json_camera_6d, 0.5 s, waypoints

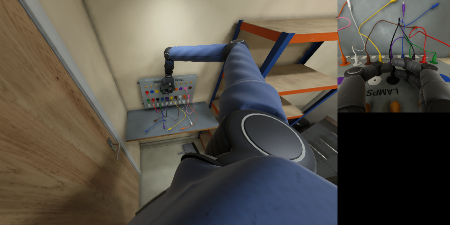R -15 -189 1084, -7 67 74, -99 4 -14, 0, tips 0 -13 159, 15 4 160, -15 13 161. Base. Head -44 46. Camera 913, 0 -69 -73
{"arm": {"position": [-0.015, -0.189, 1.084], "rotation": [0.122, 0.742, -0.660, -0.990, 0.042, -0.135], "gripper": 0.000, "thumb": [0.000, -0.013, 0.159], "index": [0.015, 0.004, 0.160], "middle": [-0.015, 0.013, 0.161]}, "base": [0.000, 0.000, 0.000], "head": [-0.772, 0.809]}

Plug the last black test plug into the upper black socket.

{"arm": {"position": [-0.018, -0.198, 1.093], "rotation": [0.121, 0.742, -0.660, -0.990, 0.041, -0.135], "gripper": 0.000, "thumb": [0.000, -0.005, 0.154], "index": [0.015, -0.002, 0.156], "middle": [-0.015, 0.005, 0.157]}, "base": [0.000, 0.000, 0.000], "head": [-0.772, 0.808]}
